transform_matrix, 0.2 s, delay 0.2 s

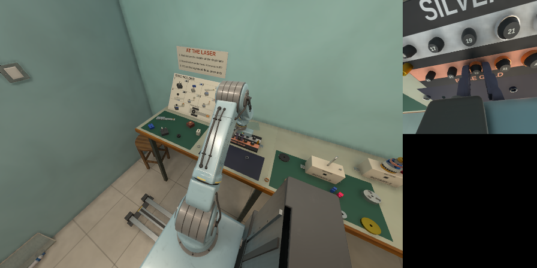R 79 -559 26, 0 1 -100, -100 1 0, 21. Base. Camera -20 112 648, 36 -64 -68, -87 -49 0
matrix: -0.007 -1.000 0.003 0.079 -1.000 0.007 0.008 -0.559 -0.008 -0.003 -1.000 0.026; gripper: 0.021
base: 0.000 0.000 0.000

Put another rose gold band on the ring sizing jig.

matrix: -0.007 -1.000 0.002 0.081 -1.000 0.007 0.008 -0.559 -0.008 -0.002 -1.000 0.028; gripper: 0.036
